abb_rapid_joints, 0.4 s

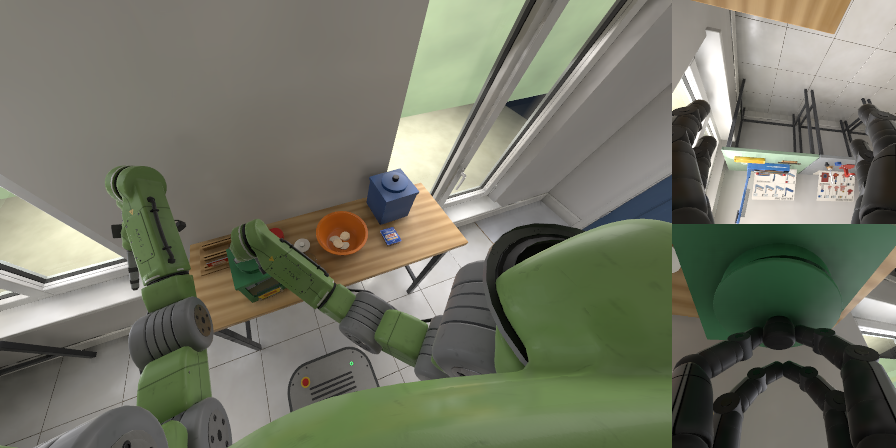R joints -39 -8 53 67 146 94 81, 527 137 228, 48 27 -83, -37 93 9, 21, tips 18 -23 147, 18 15 147, -18 4 146, -18 -7 146. L joints 7 2 72 41 29 -151 52, 520 383 318, -11 50 -86, -98 -20 1, 126, tips 18 73 147, 18 -72 147, -18 -73 147, -18 74 147. Torso joints 834. Base. Head -19 55. Camera 102 -22 870, 54 -19 -82, -33 -95 0
T_ROB_R: MoveAbsJ [-39.3,-7.8,52.7,66.7,146.4,93.9,80.5], vmax, fine, tool0;
T_ROB_R: g_MoveTo 21.5;
T_ROB_R: Set_thumb [18.4,-22.5,146.6];
T_ROB_R: Set_index [18.4,14.9,147.1];
T_ROB_R: Set_middle [-18.4,4.0,146.2];
T_ROB_R: Set_ring [-18.4,-6.8,146.0];
T_ROB_L: MoveAbsJ [7.3,1.9,71.7,41.5,28.6,-150.6,52.1], vmax, fine, tool0;
T_ROB_L: g_MoveTo 126.1;
T_ROB_L: Set_thumb [18.1,72.9,146.9];
T_ROB_L: Set_index [18.4,-72.5,146.6];
T_ROB_L: Set_middle [-18.4,-73.0,146.6];
T_ROB_L: Set_ring [-18.4,73.6,146.8];
Set_torso [833.8];
Set_base [0.0,0.0,0.0];
Set_head [-19.0,55.0];

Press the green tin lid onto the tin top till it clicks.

T_ROB_R: MoveAbsJ [-40.8,-7.0,52.5,65.4,142.9,94.4,80.6], vmax, fine, tool0;
T_ROB_R: g_MoveTo 6.6;
T_ROB_R: Set_thumb [18.4,-10.7,142.4];
T_ROB_R: Set_index [18.4,-2.2,140.1];
T_ROB_R: Set_middle [-18.4,-11.0,138.7];
T_ROB_R: Set_ring [-18.4,7.3,139.0];
T_ROB_L: MoveAbsJ [7.2,2.0,71.7,41.4,28.5,-150.6,52.1], vmax, fine, tool0;
T_ROB_L: Set_thumb [18.1,72.8,147.0];
T_ROB_L: Set_index [18.4,-72.6,146.5];
T_ROB_L: Set_middle [-18.4,-73.5,147.0];
T_ROB_L: Set_ring [-18.4,73.5,146.8];
Set_base [0.0,-0.1,0.0];
